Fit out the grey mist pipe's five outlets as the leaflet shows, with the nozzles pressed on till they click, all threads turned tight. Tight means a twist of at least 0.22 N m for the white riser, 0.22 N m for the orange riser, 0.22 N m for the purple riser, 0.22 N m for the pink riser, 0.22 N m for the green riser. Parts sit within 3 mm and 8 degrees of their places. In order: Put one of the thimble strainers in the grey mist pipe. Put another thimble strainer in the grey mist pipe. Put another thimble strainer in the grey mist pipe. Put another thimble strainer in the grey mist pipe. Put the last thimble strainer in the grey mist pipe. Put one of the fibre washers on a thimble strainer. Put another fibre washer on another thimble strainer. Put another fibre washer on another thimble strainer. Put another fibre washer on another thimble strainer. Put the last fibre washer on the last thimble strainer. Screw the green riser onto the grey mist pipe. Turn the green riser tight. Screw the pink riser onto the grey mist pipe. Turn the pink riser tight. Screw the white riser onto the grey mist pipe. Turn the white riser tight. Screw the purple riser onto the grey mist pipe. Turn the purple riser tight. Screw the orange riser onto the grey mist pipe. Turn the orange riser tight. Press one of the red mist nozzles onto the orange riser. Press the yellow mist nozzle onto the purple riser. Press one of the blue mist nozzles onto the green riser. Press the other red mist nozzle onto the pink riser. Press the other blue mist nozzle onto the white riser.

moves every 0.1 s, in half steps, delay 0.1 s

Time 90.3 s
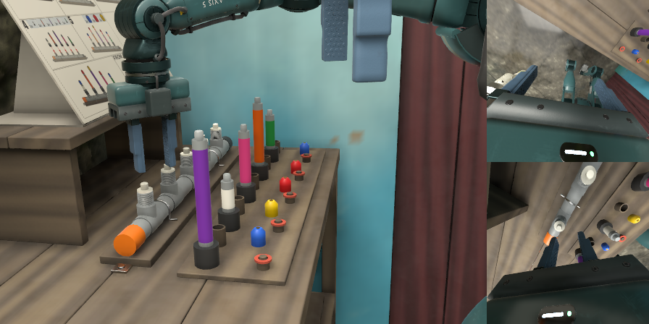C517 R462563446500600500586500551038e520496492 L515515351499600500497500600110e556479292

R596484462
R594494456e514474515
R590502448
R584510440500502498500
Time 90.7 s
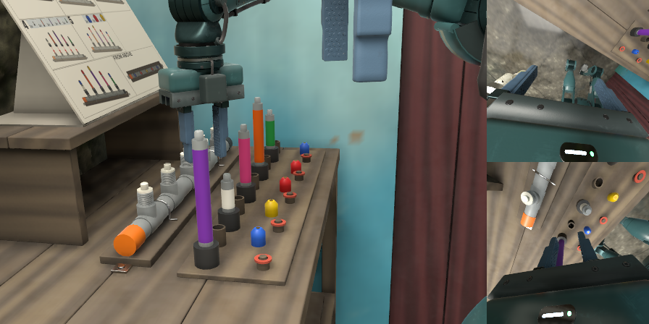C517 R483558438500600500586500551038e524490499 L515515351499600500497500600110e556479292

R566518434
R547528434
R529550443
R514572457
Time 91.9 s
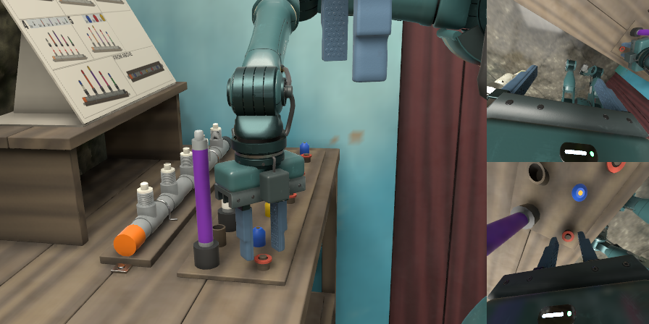C517 R499586417501600501587499549038e517501483 L515515351499600500497500600110e556479292

hold
R500508502
R499516502
R499516502
R500510500
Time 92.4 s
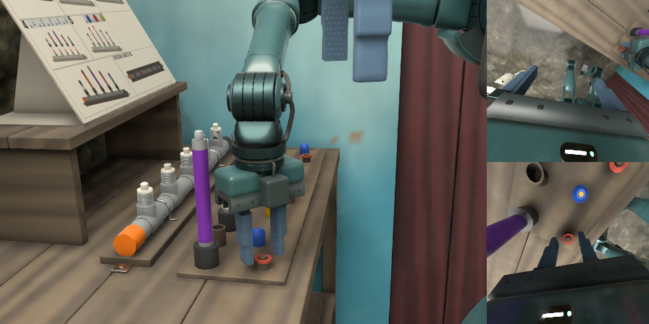C517 R499588417501600501587499549038e517502483 L515515351499600500497500600110e556479292

hold
hold
R500500500500500500484
hold
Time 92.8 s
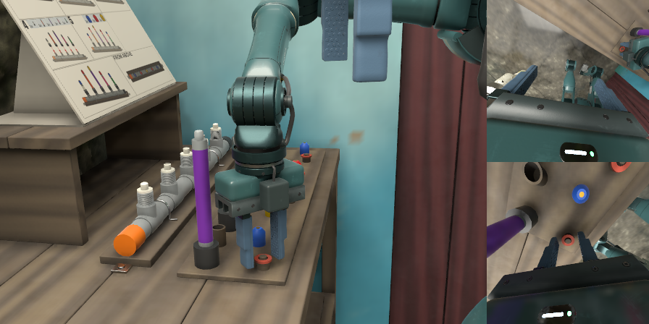C517 R499589417501600501587499549038e516502483 L515515351499600500497500600110e556479292

hold
hold
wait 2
R502476501
R504450509
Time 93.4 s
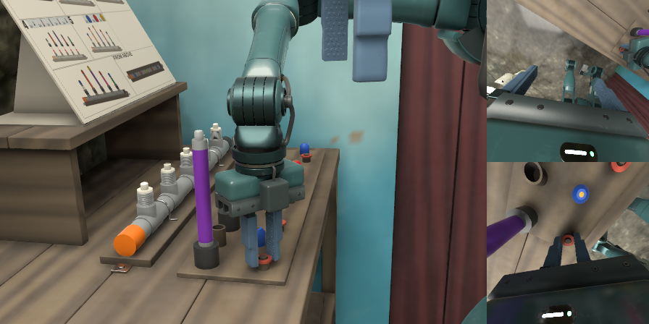C517 R499589417501600501587499549024e516502483 L515515351499600500497500600110e556479292

R509432529
R508424549
R492424558
R473430558
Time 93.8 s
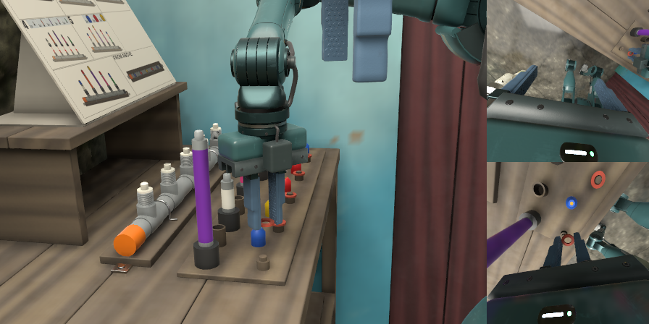C517 R501575423500600500587499549024e520495491 L515515351499600500497500600110e556479292

R450440554
R427450547e513484517
R413464540e502492500
R406474538e492502485
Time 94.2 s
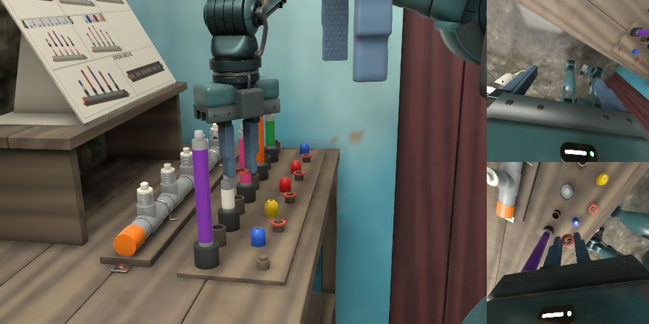C517 R493563434501600500587499549024e524490499 L515515351499600500497500600110e556479292

R404490536
R404504535
R407520532
R415532530
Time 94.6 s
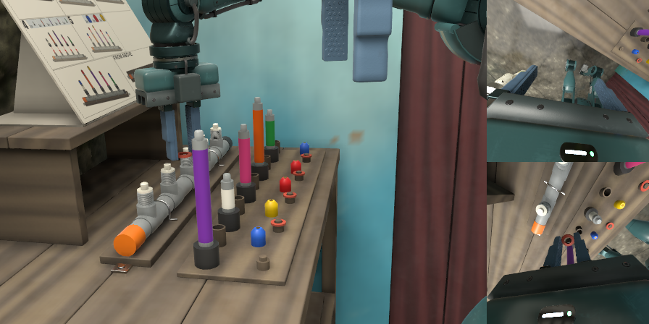C517 R469559443501600500587499549024e522492495 L515515351499600500497500600110e556479292

R439538521
R466540511
R484530504
R494516501
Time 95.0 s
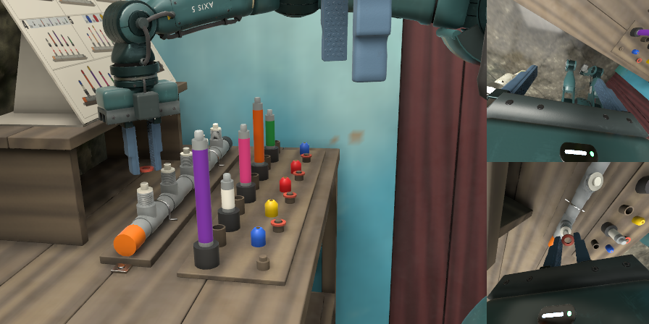C517 R456566448501600500587499549024e518500487 L515515351499600500497500600110e556479292

R500506500
hold
R500502500
hold
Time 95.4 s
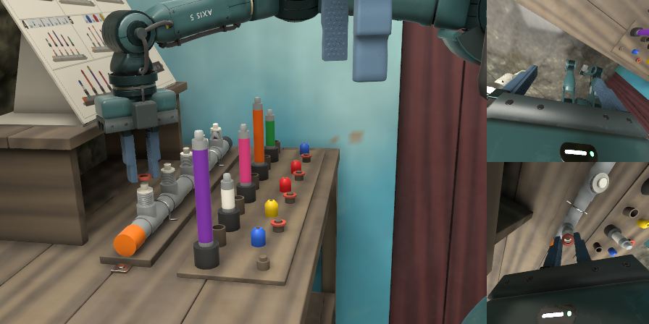C517 R455568448501600501587499549024e518501487 L515515351499600500497500600110e556479292

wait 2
R500504498
R500508498
R500512500
R500516500
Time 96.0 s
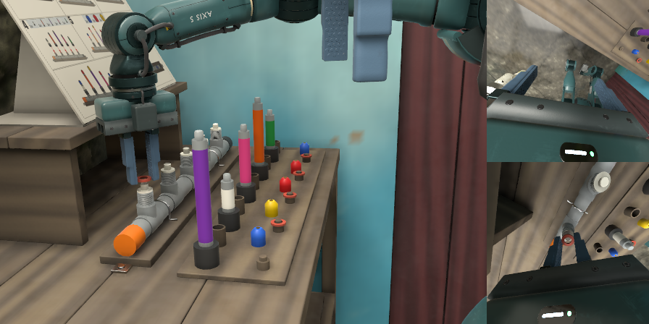C517 R455569448501600501587499549024e517501487 L515515351499600500497500600110e556479292

R500516500
R500512500
hold
hold
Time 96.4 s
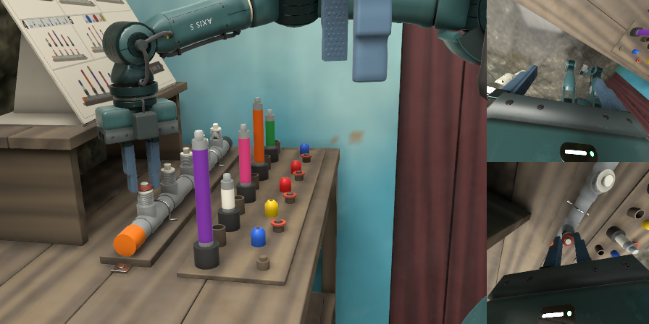C517 R455572448501600501587499549024e517503487 L515515351499600500497500600110e556479292

hold
R500502500500498500514
hold
hold
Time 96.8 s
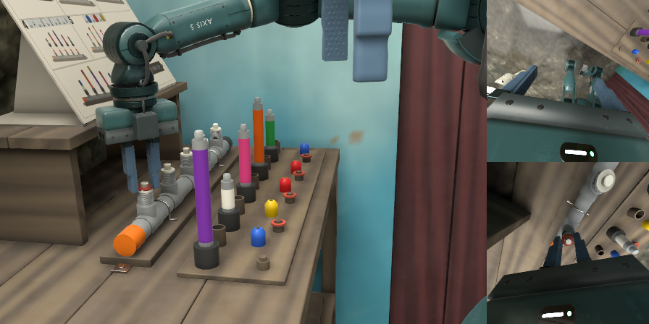C517 R455572448501600501587499550027e517503487 L515515351499600500497500600110e556479292

hold
hold
hold
R500482500
R506464499
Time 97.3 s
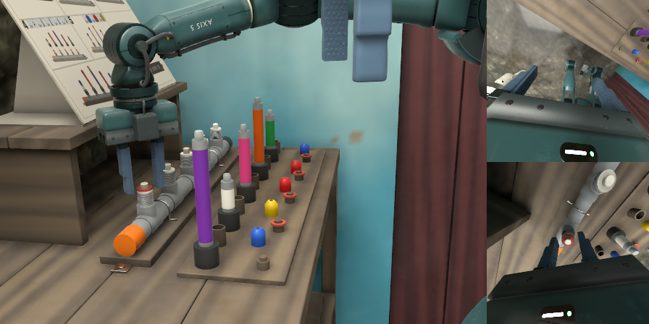C517 R455573448501600501587499550038e517503487 L515515351499600500497500600110e556479292

R528458495
R550462494
R570472491e525464549
R586486489e527468551
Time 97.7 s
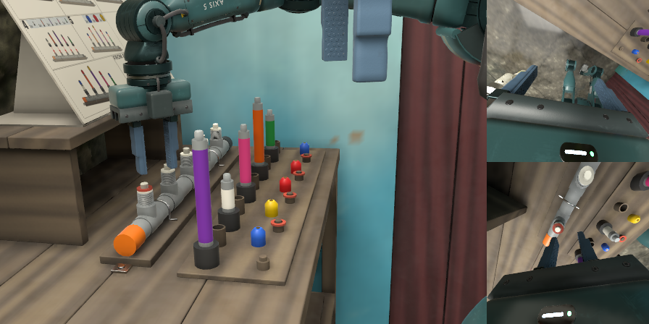C517 R463564447500600501587499550038e519498492 L515515351499600500497500600110e556479292

R595502491e527478549
R593514493e526488545
R590528496e522496540
R587538501
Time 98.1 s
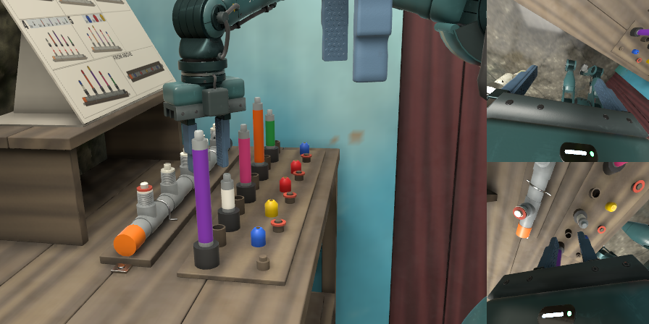C517 R481564445500600501587500550038e525492502 L515515351499600500497500600110e557479292

R583546504
R576556508
R564560509
R552560510
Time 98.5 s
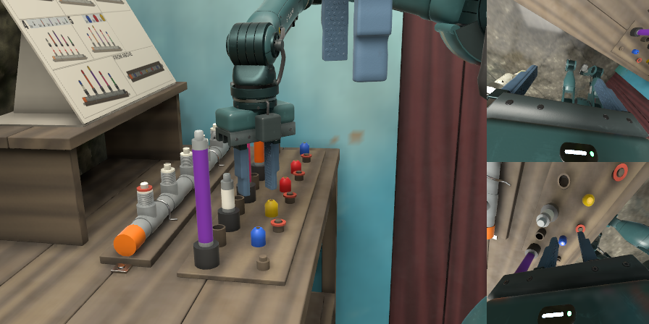C517 R501576446500600501587499550038e529495510 L515515351499600500497500600110e556479292

R533550506
R513536503
R502520501
R500508500
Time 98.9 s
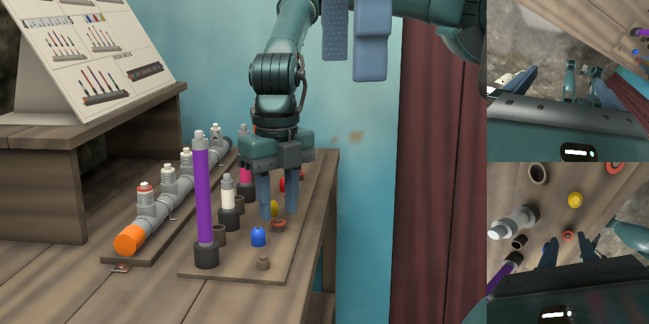C517 R507586447501600501587499550038e529500512 L515515351499600500497500600110e556479292

R500502500
hold
hold
R500508500500502500500
R500514500
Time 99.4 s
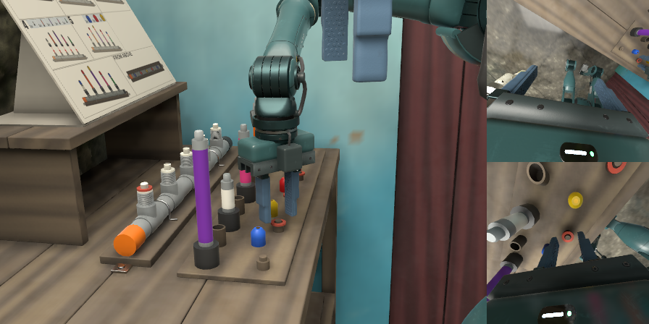C517 R507586447501600501587499550038e529500511 L515515351499600500497500600110e556479292

R500514500e497500497
R500510500
hold
hold
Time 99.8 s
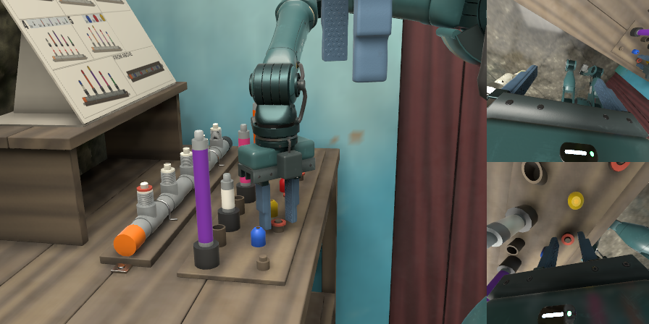C517 R507589447501600501587499549038e529501511 L515515351499600500497500600110e556479292

R500500500500500500484
hold
hold
hold
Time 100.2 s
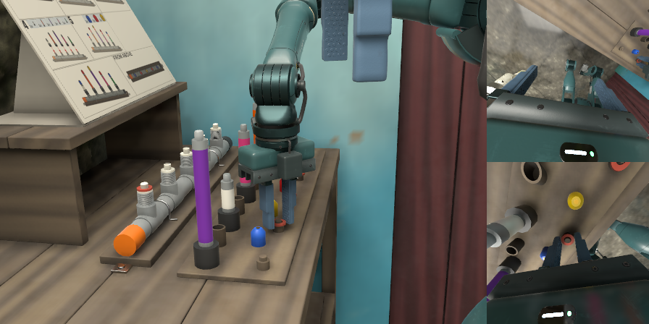C517 R507589447501600501587499549024e529501511 L515515351499600500497500600110e557479292

hold
hold
R497478505
R492454510
R478438528
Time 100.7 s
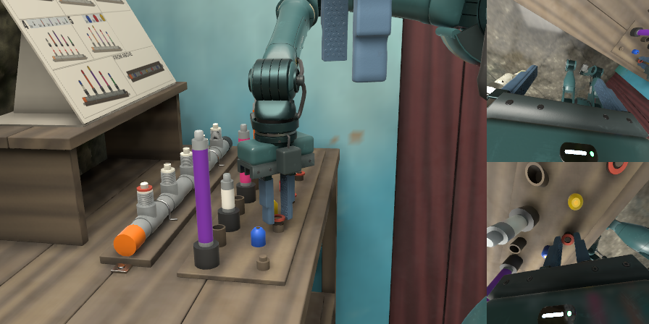C517 R506586448501600501587499549024e529500511 L515515351499600500497500600110e557479292

R460432547
R446434557
R438438557
R428446551e510482506
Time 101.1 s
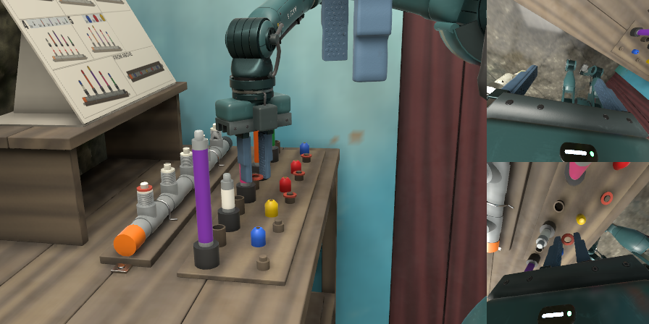C517 R497571458501600500587499549024e535495518 L515515351499600500497500600110e557479292

R418452543e496484491
R410464537e484492479
R405478532500500502500e473500468
R404498528
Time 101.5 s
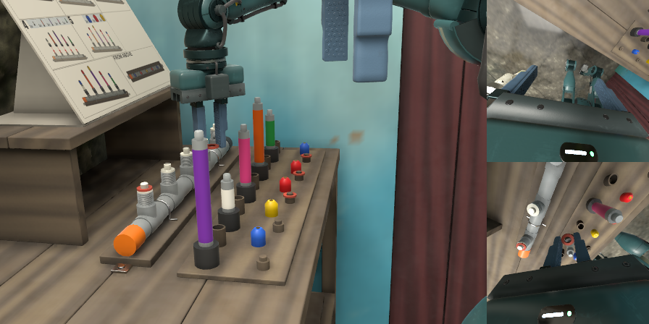C517 R478562467501600500587499549024e535492516 L515515351499600500497500600110e556479292

R411512524
R438528516
R467534506
R486528503
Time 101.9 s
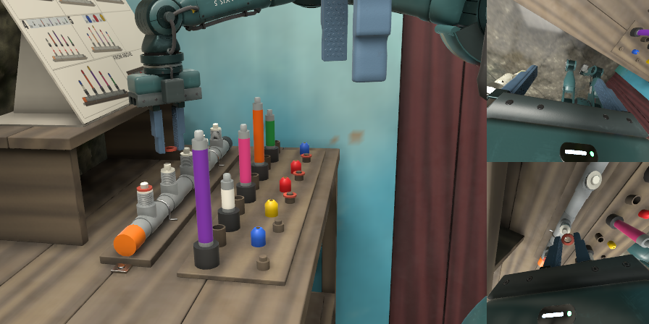C517 R462565472501600500587499549024e527496507 L515515351499600500497500600110e557479292

R496516501
hold
R500504500
hold
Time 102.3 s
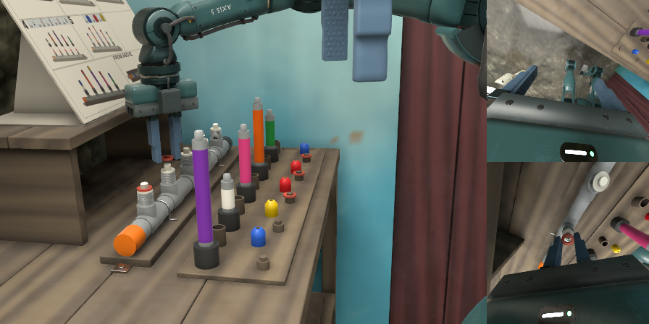C517 R461568472500600500587500549024e526498506 L515515351499600500497500600110e557479292

hold
hold
R500502500
R500506500
R500514500
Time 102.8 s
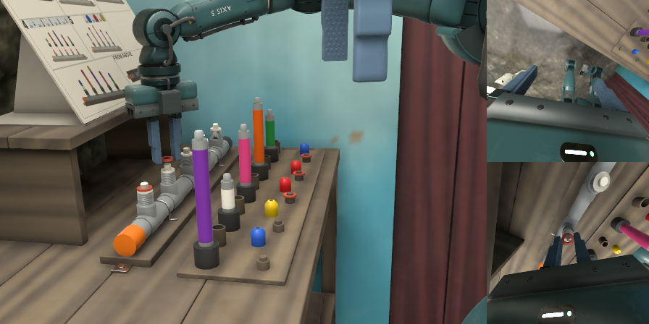C517 R461569472500600500587500549024e526498506 L515515351499600500497500600110e556479292

R500518500
R500516500
R500512500
hold
